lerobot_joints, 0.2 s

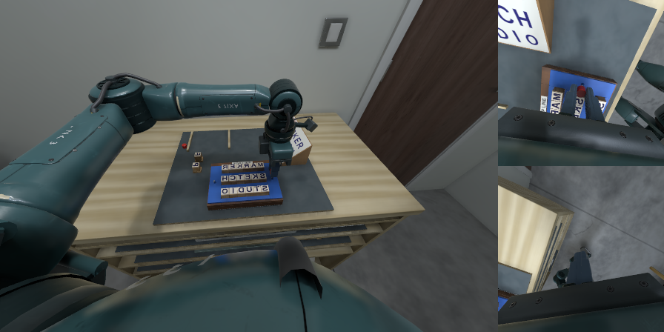R joints 109 88 -93 112 -83 104 60, 353 -431 159, 1 0 -100, -56 -83 -1, 0. L joints 91 18 -90 94 -89 90 4, 444 19 79, 1 0 -100, -95 -30 -1, 16. Torso joints 363. Base. Head 12 46. Camera 108 17 432, 68 15 -72, 21 -98 0
{"right_j1.pos": 109.0, "right_j2.pos": 87.6, "right_j3.pos": -92.5, "right_j4.pos": 112.2, "right_j5.pos": -83.1, "right_j6.pos": 104.3, "right_j7.pos": 59.7, "right_grip.pos": 0, "left_j1.pos": 91.4, "left_j2.pos": 17.9, "left_j3.pos": -90.1, "left_j4.pos": 94.3, "left_j5.pos": -89.3, "left_j6.pos": 90.0, "left_j7.pos": 4.0, "left_grip.pos": 15, "t1.pos": 363.1, "forward.pos": 0.0, "left.pos": 0.0, "turn_left.pos": 0.0, "pan.pos": 12.3, "tilt.pos": 45.7}

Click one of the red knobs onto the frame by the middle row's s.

{"right_j1.pos": 109.0, "right_j2.pos": 87.6, "right_j3.pos": -92.5, "right_j4.pos": 112.2, "right_j5.pos": -83.1, "right_j6.pos": 104.3, "right_j7.pos": 59.7, "right_grip.pos": 0, "left_j1.pos": 90.9, "left_j2.pos": 17.8, "left_j3.pos": -90.5, "left_j4.pos": 94.6, "left_j5.pos": -89.9, "left_j6.pos": 89.6, "left_j7.pos": 4.5, "left_grip.pos": 0, "t1.pos": 363.1, "forward.pos": 0.0, "left.pos": 0.0, "turn_left.pos": 0.0, "pan.pos": 12.3, "tilt.pos": 45.7}
